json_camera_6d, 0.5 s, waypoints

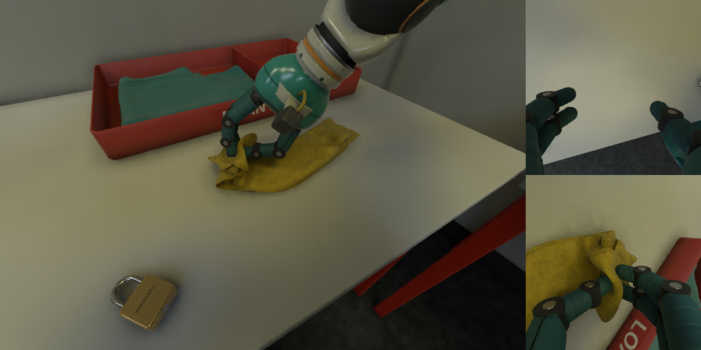R -32 -41 324, -59 49 64, -79 -52 -33, 1, tips 0 -9 143, 12 10 146, -12 9 146. L -371 28 56, -2 57 82, 99 -11 10, 78, tips 0 48 146, 12 -47 147, -12 -47 147. Base. Head -40 45. Camera 1047, 0 -71 -71
{"right": {"position": [-0.032, -0.041, 0.324], "rotation": [-0.166, 0.699, -0.696, -0.786, -0.519, -0.334], "gripper": 0.001, "thumb": [0.000, -0.009, 0.143], "index": [0.012, 0.010, 0.146], "middle": [-0.012, 0.009, 0.146]}, "left": {"position": [-0.371, 0.028, 0.056], "rotation": [-0.147, -0.814, 0.562, 0.989, -0.111, 0.097], "gripper": 0.078, "thumb": [0.000, 0.048, 0.146], "index": [0.012, -0.047, 0.147], "middle": [-0.012, -0.047, 0.147]}, "base": [0.000, 0.000, 0.000], "head": [-0.699, 0.786]}

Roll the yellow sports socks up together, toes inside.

{"right": {"position": [-0.022, -0.034, 0.329], "rotation": [-0.165, 0.698, -0.697, -0.735, -0.559, -0.385], "gripper": 0.000, "thumb": [0.000, 0.002, 0.138], "index": [0.012, -0.001, 0.142], "middle": [-0.012, -0.001, 0.142]}, "left": {"position": [-0.372, 0.028, 0.056], "rotation": [-0.147, -0.814, 0.563, 0.989, -0.111, 0.098], "gripper": 0.078, "thumb": [0.000, 0.048, 0.146], "index": [0.012, -0.047, 0.147], "middle": [-0.012, -0.047, 0.147]}, "base": [0.000, 0.000, 0.000], "head": [-0.699, 0.785]}
